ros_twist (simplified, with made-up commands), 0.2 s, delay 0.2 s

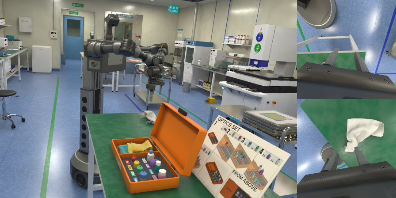R 574 -122 151, 0 0 -100, 48 -88 0, 50. L 523 83 152, 0 0 -100, 85 52 0, 50. Base. Camera 1383 -1766 607, -44 87 -25, 88 47 9

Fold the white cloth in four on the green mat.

right_twist: {linear: {x: 0.000, y: 0.000, z: 0.000}, angular: {x: 0.00, y: 0.00, z: 0.00}}
right_gripper: {position: 0.050}
left_twist: {linear: {x: 0.000, y: 0.000, z: 0.000}, angular: {x: 0.00, y: 0.00, z: 0.00}}
left_gripper: {position: 0.050}
cmd_vel: {linear: {x: 0.102, y: -0.003}, angular: {z: -0.32}}
